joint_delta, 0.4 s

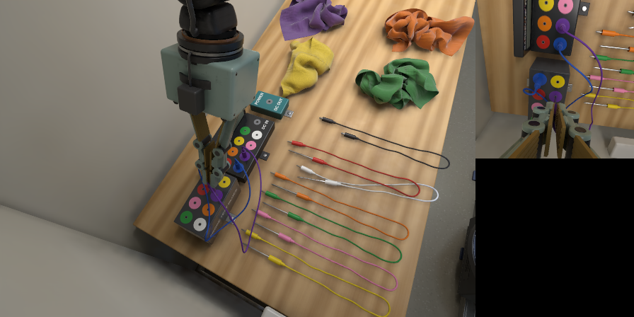R joints -16 64 53 -154 -60 93, 1034 416 160, 0 39 -92, -100 0 0, 4. Torso joints 183. Base. Camera 825 555 615, 34 -36 -87, -87 -47 -14

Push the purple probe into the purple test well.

R499519507505523489496 B500500500
